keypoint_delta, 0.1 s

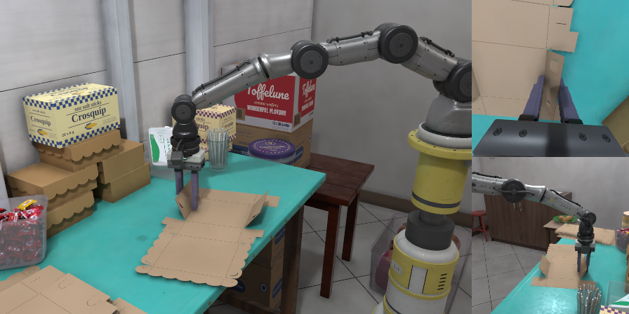R -113 494 921, 0 100 0, -98 0 21, 23. Camera 510, 0 37 93, 100 -1 0

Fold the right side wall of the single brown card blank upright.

R505499500490500501510500497
